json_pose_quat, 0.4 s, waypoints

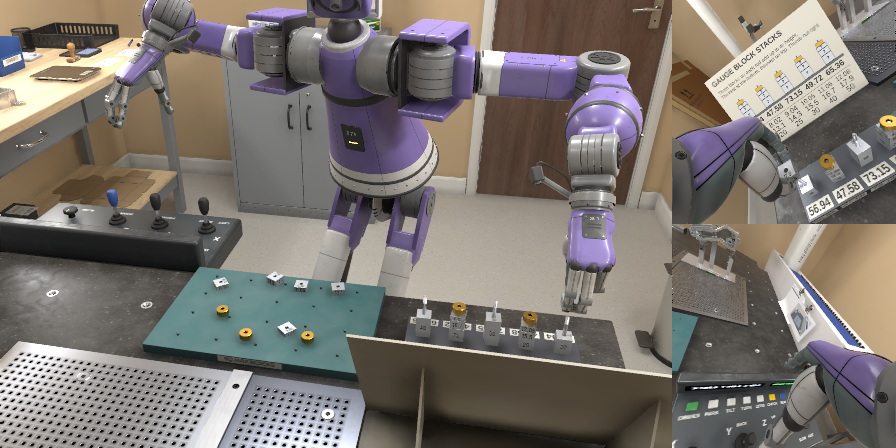R 350 -332 272, 0 0 -100, 95 -30 0, 96, tips 15 -12 123, 21 106 124, 4 106 125, -13 107 122. L 371 563 127, 0 0 -100, -95 -33 0, 19, tips 15 -30 124, 24 -64 125, 6 -64 125, -10 -43 56. Camera 1225 640 695, -76 -44 -48, -50 87 -1
{"right": {"position": [0.350, -0.332, 0.272], "rotation": [0.001, 0.805, 0.593, 0.002], "gripper": 0.096, "thumb": [0.015, -0.012, 0.123], "index": [0.021, 0.106, 0.124], "middle": [0.004, 0.106, 0.125], "ring": [-0.013, 0.107, 0.122]}, "left": {"position": [0.371, 0.563, 0.127], "rotation": [0.002, -0.814, 0.581, 0.000], "gripper": 0.019, "thumb": [0.015, -0.030, 0.124], "index": [0.024, -0.064, 0.125], "middle": [0.006, -0.064, 0.125], "ring": [-0.010, -0.043, 0.056]}}

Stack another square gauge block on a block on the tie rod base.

{"left": {"position": [0.371, 0.564, 0.120], "rotation": [0.003, -0.814, 0.580, 0.000], "gripper": 0.004, "thumb": [0.016, -0.043, 0.120], "index": [0.023, -0.056, 0.123], "middle": [0.006, -0.058, 0.123]}}
